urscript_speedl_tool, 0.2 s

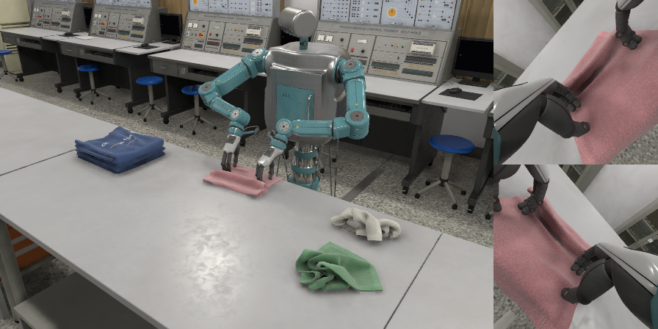R -70 781 1648, -2 100 -2, -46 -3 -89, 40, tips 15 18 124, 21 73 125, 4 73 125. L 75 781 1531, 4 100 3, 69 -5 72, 34, tips 15 -21 124, 21 -70 125, 4 -70 125. Base. Camera 1598, 0 42 91, 100 0 0

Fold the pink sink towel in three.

speedl(in_tool([0.000, 0.000, 0.000, 0.00, 0.00, 0.00]), a=5) # right
rq_move(152) # right
set_thumb([0.000, 0.000, 0.000]) # right
set_index([0.000, 0.000, 0.000]) # right
set_middle([0.000, 0.000, 0.000]) # right
speedl(in_tool([-0.006, -0.035, -0.004, 0.00, 0.00, 0.00]), a=5) # left
rq_move(164) # left
set_thumb([0.000, 0.000, 0.000]) # left
set_index([0.000, 0.000, 0.000]) # left
set_middle([0.000, 0.005, 0.001]) # left
set_base([0.000, 0.000, 0.00])
